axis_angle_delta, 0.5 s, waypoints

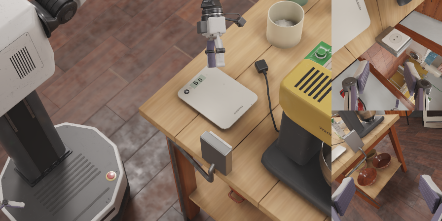R 540 -274 1100, 62 70 -36, 63 -72 -30, 96. L 557 443 1080, 56 -56 -62, 67 -14 73, 56. Camera 1267 -297 2390, -45 33 -83, 71 70 -11

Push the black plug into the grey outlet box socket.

right position: 0.0 0.0 0.0; rotation: 0.06 -0.75 -0.66 0.1
left position: 0.2 9.1 -4.6; rotation: 0.70 -0.48 -0.53 43.0
